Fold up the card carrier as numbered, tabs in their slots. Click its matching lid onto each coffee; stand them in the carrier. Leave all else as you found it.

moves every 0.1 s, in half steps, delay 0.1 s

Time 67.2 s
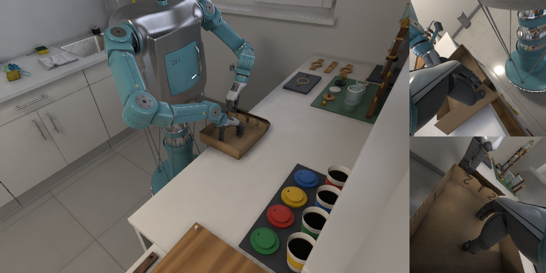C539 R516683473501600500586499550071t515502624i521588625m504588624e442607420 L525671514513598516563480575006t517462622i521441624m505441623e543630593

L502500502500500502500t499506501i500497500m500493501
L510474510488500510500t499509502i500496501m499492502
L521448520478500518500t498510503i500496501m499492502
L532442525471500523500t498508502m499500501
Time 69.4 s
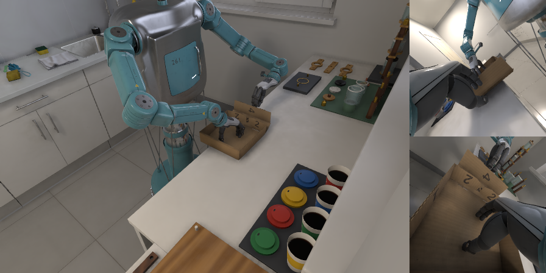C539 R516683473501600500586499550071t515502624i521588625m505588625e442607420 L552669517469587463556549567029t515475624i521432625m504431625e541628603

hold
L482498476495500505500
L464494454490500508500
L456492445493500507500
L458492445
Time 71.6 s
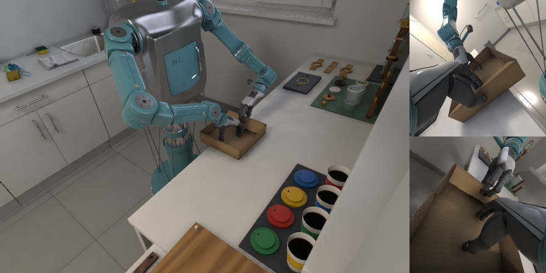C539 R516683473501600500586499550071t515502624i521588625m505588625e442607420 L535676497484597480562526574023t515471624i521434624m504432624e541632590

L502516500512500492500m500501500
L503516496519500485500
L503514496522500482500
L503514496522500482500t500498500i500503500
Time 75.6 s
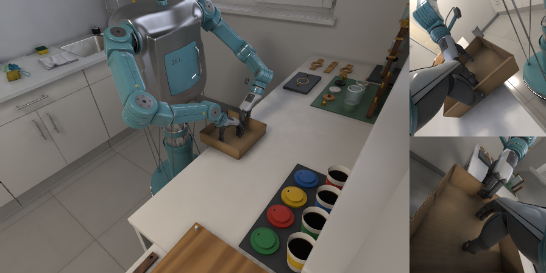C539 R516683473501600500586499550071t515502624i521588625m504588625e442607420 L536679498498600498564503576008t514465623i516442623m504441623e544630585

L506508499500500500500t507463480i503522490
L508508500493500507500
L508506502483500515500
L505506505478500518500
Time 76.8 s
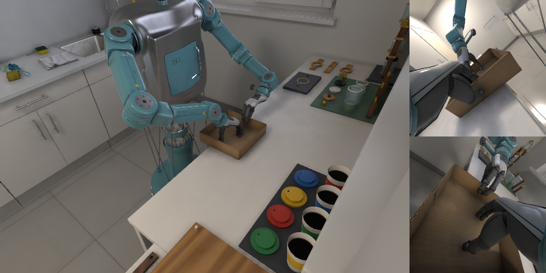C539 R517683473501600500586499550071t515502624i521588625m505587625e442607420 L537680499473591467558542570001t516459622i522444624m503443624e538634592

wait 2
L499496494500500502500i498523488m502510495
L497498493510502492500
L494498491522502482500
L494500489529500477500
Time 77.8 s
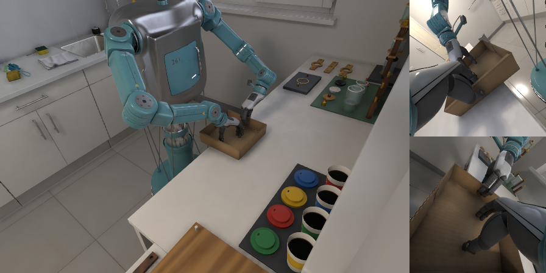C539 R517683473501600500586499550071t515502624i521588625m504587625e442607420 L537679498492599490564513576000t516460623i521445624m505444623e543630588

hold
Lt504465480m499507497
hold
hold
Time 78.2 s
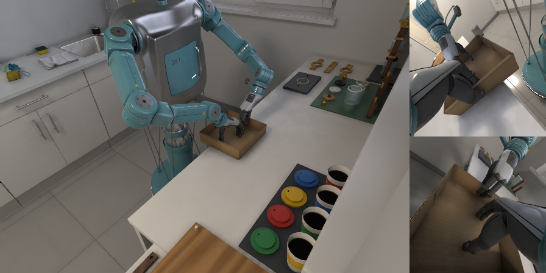C539 R517683473501600500586499550071t515502624i521588625m504587625e442607420 L537679498499600498564502577000t516461623i521446623m505445623e545629585

R493502497t500503501i500501501m500502501 Lt503471485i499517492m500505498
R491476494t500506501i500496501m500497501 Lt503475488i499514494m501503499
R491440492500490500500t500510500i500490500m500490500e498450477 L500506498t502478491i500512495m501502500
R487418485500478500500t500511500m500488500e498422469 Lt502481492i500511496
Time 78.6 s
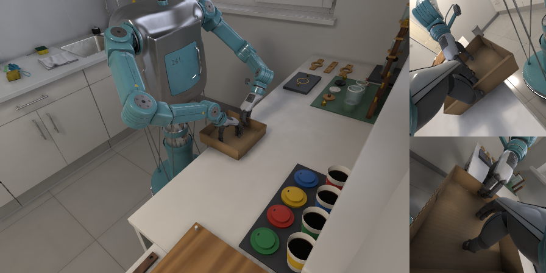C539 R515681472500600500586500550068t515505625i521588626m504588625e441606419 L537679497499600498564502577001t515460623i520445624m504444623e545629584

R472438466500470502500t500511500i500490500m500488500 Lt502482493i500510496m500502500
R455470447500468502500t500510500i500488500m500488500 Lt502484493i499510496m500502499
R447492437500466500500t500510500i500493500m500495500 Li500509496
R451502440502468500500t500504500i500494500m500496500 Lt501488495i500507497m500501499
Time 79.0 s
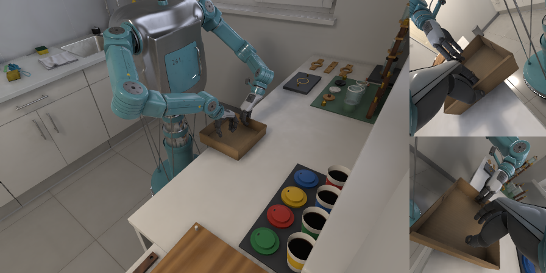C539 R510669466500600499575501566041t515518625i521574626m504573625e438592413 L537679497499600498564502577001t515460623i521445624m504443624e545629584

R471520462502480500500t500503500m500498500 Lt500496499i500502499m500501500
R488538488t500502499i500497499 Lt500501500i499500500m500500501
R498550500t501510498i500493498m500496499 Lt500501500i500499500m500499500
R500548500t500501500i500499500m500499500 Lt500501500i500498500m500498500
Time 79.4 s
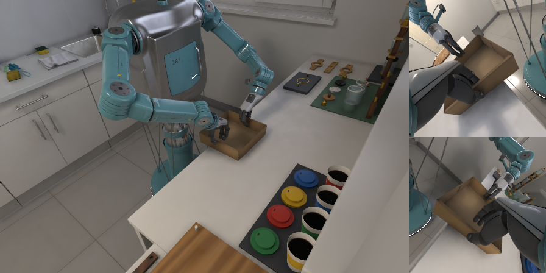C539 R503673457500600500565499576030t515523624i521568625m504569625e431592412 L537679497499600498564502577003t515462623i521444624m504443625e545629584

R500530500t500506499i500496499m500498499 L500506502t500502500i500498500m500497500
Rt499497501i500503501m500502500 Lt500504500i500496500m500495500
Lm500497500
Rt500499501i500500501m500498501 Lt501500501i500499501m500502501
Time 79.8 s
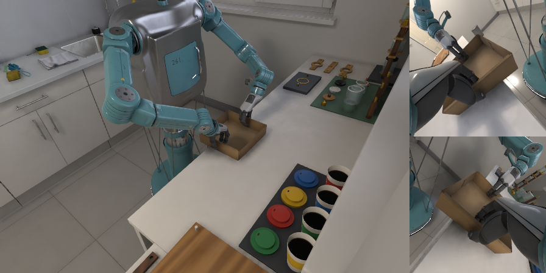C539 R503679457500600500565500576022t515529624i521565625m504567625e432596413 L537680497499600498564502577009t514464623i521441624m504439625e545629584

Rt500504500i500496500m500496500 Lt501498501i500501501
Rt500505500i500495500m500495500 Lt501497501i500502501m500504501
Rt500505500i500495500m500495500 Lt500496500i500504500m500505500
Rt500504500i500495500m500495500 Lt500496500i500505500m500506499
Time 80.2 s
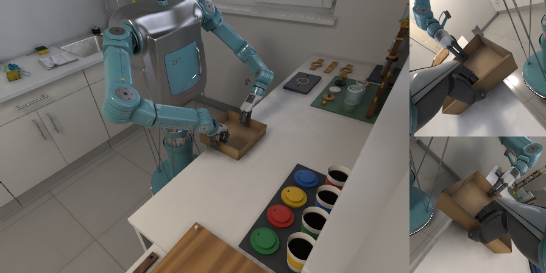C539 R503679457500600500565500576019t515530624i521563625m504564625e432596413 L537680497499600498564502577008t515464624i521440625m504441626e545629585

Rt500504500i500495500m500495500 Li500505500m500501499
Rt500504500i500494500m500495500 Lt500501500i500505500
Rt500504500i500494500m500495500 Lt500496499i500502499m500503499
Rt500499500i500494500m500495500 Lt501489496i500506497m500505498
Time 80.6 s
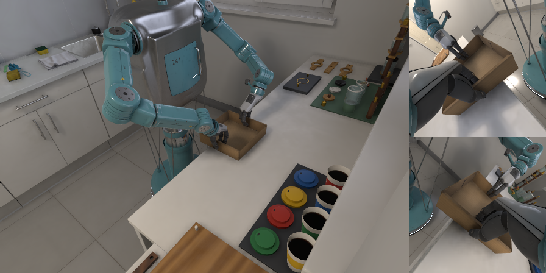C539 R503679457500600500565500576009t515534625i521557626m504558625e432596413 L537680497499600498564502577004t515463625i521444626m504443625e545629584

Ri500495500m500495500 Lt502481493i499509496m500507498
R500502500t500501500i500498499m500497500 Lt502480492i499510495
Rt500509498i499494498m500499499 Lt502482493i499511496m500507497
Rt501516495i499490495m500497497
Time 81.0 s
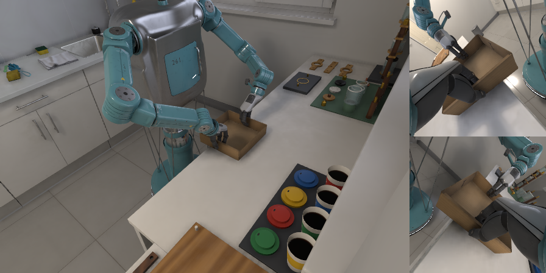C539 R503679458500600500565500576005t515533625i521553626m504553626e432596413 L537680497499600498564502577001t515461624i521445625m504444625e545629585

Rt502521493i499489495m500496497
Ri499490495
Ri499490495
Ri499490495
Ri499490495
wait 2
R521500486500498500500 L521500486
R540500471 L540500471500498500500
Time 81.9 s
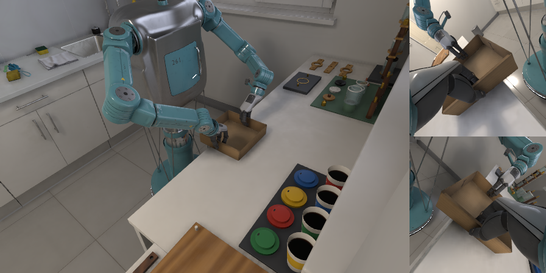C539 R503679457500600500565500576001t515535625i521551626m504552624e432596413 L537680497499600498564502577001t515461624i521445625m503445625e545629584

R552502463500498500500 L550502465
R550502463e534508513 L550500465
R550502465 L550500465
R552502463498498500500 L550500463500498500500
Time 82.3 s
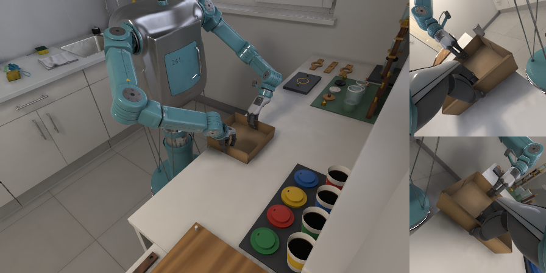C539 R512679451500600500564500577001t515535625i521551626m504552624e438598415 L546680491498600498564502577001t515461624i521445625m503445625e546628576

R550502463 L548500464
R547502466500498500500t501515495i499495498m500498499 L543500468500498498500t501487496i499508497m501506498
R528502479t500505499i500497500m500499500 L528500479t500495499i500503499m500502499
R511502494t500499500i500501500m500501500 Lt500501500i500499500m500499500
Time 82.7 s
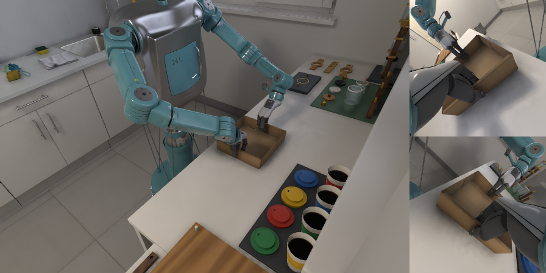C539 R523679443500600500563500578001t515535625i521551626m504552624e446601419 L556680483498600499563502578001t515461624i521445625m504445625e548625566

Rt500499500i500501500m500501500 Li500498500m500498500
Rt500498500i500501501m500502500 Lt500501499i500498500m500498500
Rt500498500i500502501m500503500 Lt500502500i500498500m500497500
Rt500495499i500506500m500506500 Lt500505500i500495500m500494500
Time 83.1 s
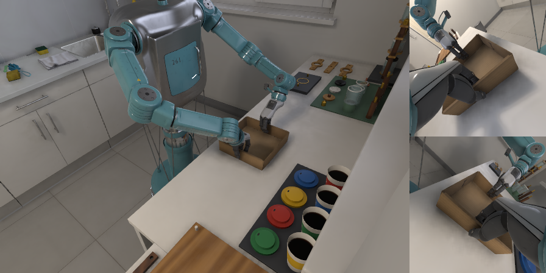C539 R524679442500600500563500578006t515533625i521554627m504554624e447601420 L557680482499600499563502578006t515464624i521443625m504443625e548624564

Rt500491499i500514500m500511500 Lt501509500i500491500m500491500
Rt500494500m500509501 Lm500493500
Rt500499500i500512499m500506501 Lt500504500
Ri500503498
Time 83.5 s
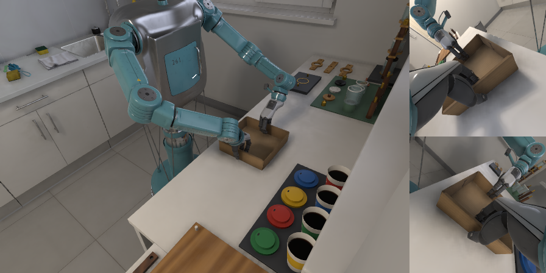C539 R524680442500600500563500578023t515525624i521564627m504564625e447601420 L557680482499600499563502578021t515471624i521435625m504435625e548625564

hold
Rm500501500
hold
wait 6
R496464497 L498460500502500500500
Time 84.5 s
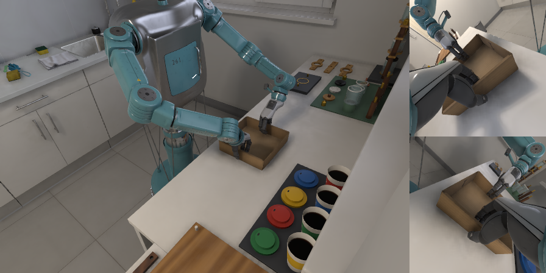C539 R524680442500600500563500578024t515527624i521567625m504566625e447601420 L557680482499600499563502578024t515472624i521434625m504433625e548625564

R493432495500502500500e482454476 L498424500502502498500
R492436490e482456478 L503430505
R488464489 L508462512
R484492487 L511490516
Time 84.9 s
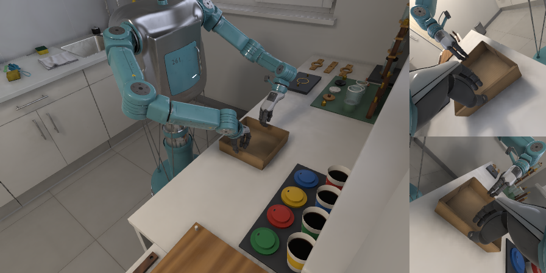C539 R523669441500600500564500577024t515527624i521567625m504566625e444595416 L557669483500600499564500577024t515472624i521434625m504433625e551621566

R485506485 L512506521
R486514489 L509514516
R493516495 L505516507
R498518498 L502518502
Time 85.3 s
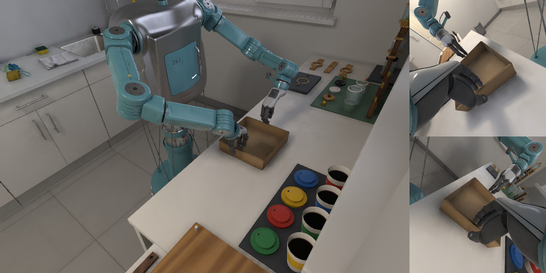C539 R520669439500600500564500577024t515527624i521567625m504566625e441595415 L559669486500600500564500577024t515472624i521434625m504433625e552621569

R497520495 L502518502m501500500
R497520495
R497520495
L502518502504500499500
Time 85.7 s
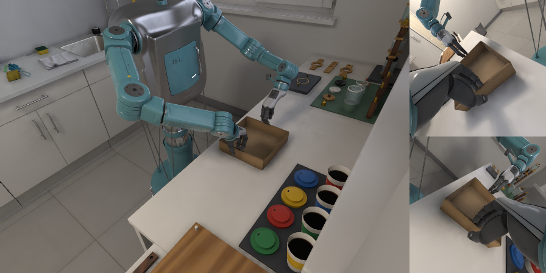C539 R520670439501600501564499577024t515527624i521566625m504566625e441596415 L559670486499600498563502577023t515472624i521434625m504434625e551621569

Ri499501501m500501501
Li501499501
Ri499501502 Li501498501
hold
R493502495495504503500t500494500i499508501m500509501 L500500510t500503500i500494501m500496500
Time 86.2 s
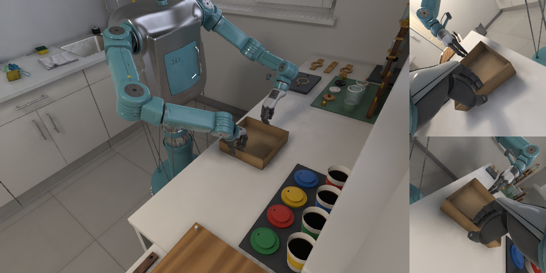C539 R520670439501600501564498577024t515527624i521566625m504566625e441596415 L559670486499600498563502577023t515472624i521435625m505434625e551622568

R485468493495512503500t500488500i499516500m500514500 L495468524504498499500m499495500e514488531
R475446493498522502500t500484500i500523499m500516500 L490444543502496498500i500495501m499497500
R466446496498530500500t500482500i500519499m500516499e448448476 L481444568500494498500i500499500
R460462494500536500500i501510500e443452481 L475462585500492500500i500502499m500501500
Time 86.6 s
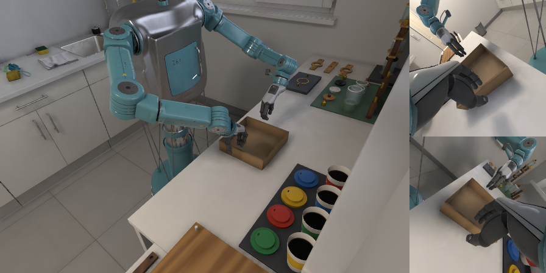C539 R517664437500600500570500572048t515517624i520581626m504579626e436591412 L559664491500600500562500578030t515475624i521429626m504430625e554620575

R459468492500538500500i501502500e442456485 L475470589500490502500
R459468492500538500500m500502500e443460489 L475468589500490502500
R458468494502538500500e447464492 L475468589502490500500
R458468494502538500500e444472495 L477468589502490500500
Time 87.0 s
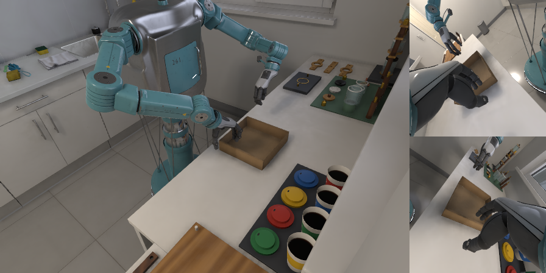C539 R508656436500600499586500550071t515504624i521590626m504589625e424581409 L553656509500600500557500582029t515475624i521431625m504431625e553616596

R458470494502538500500 L475468589500492502500
R458468494500538500500 L475468587500492502500
R458468494500538500500 L475470589502490500500
R471476494500530500500 L480476570502492500500
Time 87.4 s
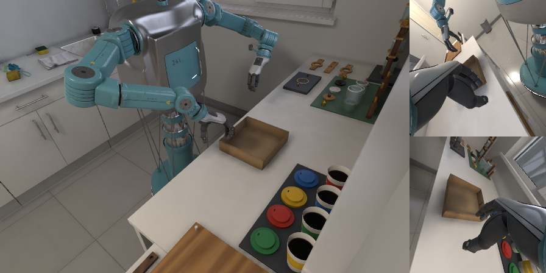C539 R499650435501600500597500525071t515504624i521590625m504590625e411577409 L548649528500600499551501586029t515475624i521431625m504431625e550605617

R486490497502516502500 L492488533
L501498506
R502502498500500500500
R500500500 L500500500
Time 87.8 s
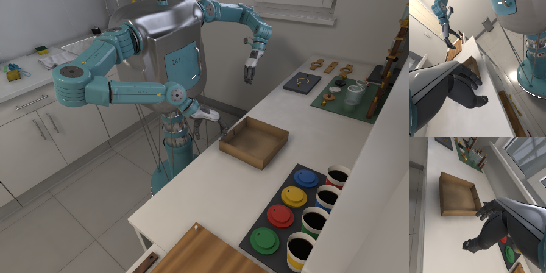C539 R495646434500600500599500511071t515504624i521590625m504590625e406577409 L546646537500600500547500588029t515475624i521431625m504431625e547594627

hold
R500500500
B499498505
B499494514
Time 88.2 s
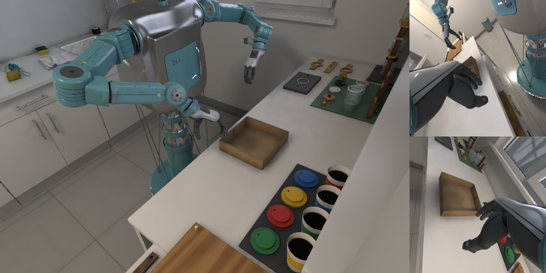C539 R495646434500600500599500511071t515504624i521590625m504590625e405577409 L546646537500600500548500588029t515475624i521431625m504431625e547594627

B499489524
B498485534
B497481543
B497478551
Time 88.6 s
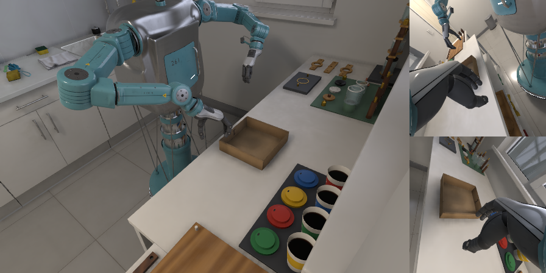C539 R499646435500600500598500518071t515504624i521590625m504590625e411577404 L542646541500600500541500591029t515475624i521431625m504431625e538594631

B497475558
B497472564
B497469570
B497467574
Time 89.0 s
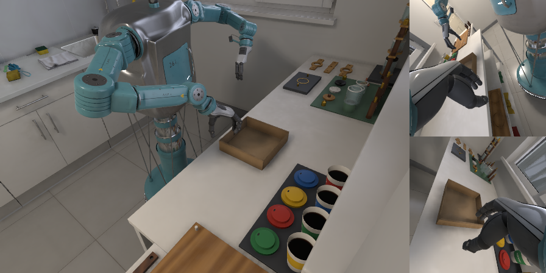C539 R509646438500600500594500535071t515504624i521590625m504590625e428577393 L533646551500600500525500597029t515475624i521431625m504431625e513594638

B497466577
B497466578
B497466578
B497466577
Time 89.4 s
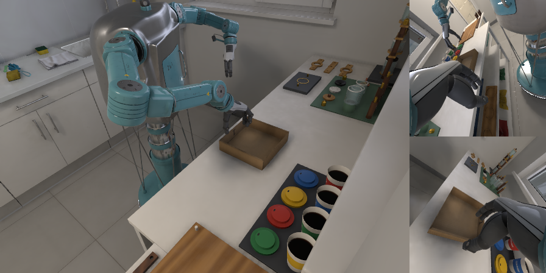C539 R521646446500600500583500556071t515504624i521590625m504590625e453577382 L518646560500600500501500600029t515475624i521431625m504431625e478594640

B497467575
B497469572
B497471567
B497474561
